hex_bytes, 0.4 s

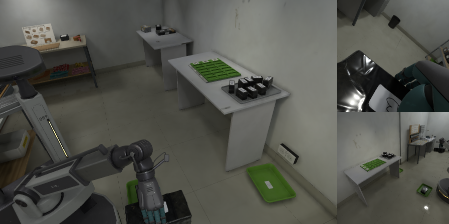R -89 699 396, -1 100 0, 29 0 -96, 93, tips 16 -15 120, 21 108 117, 4 107 122, -13 108 118, -28 97 101. Base. Camera 1587, -4 57 82, 100 8 0

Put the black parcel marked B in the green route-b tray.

8017FE7FF80080080002080080080080080080080080080080080080080080080087A7B2800
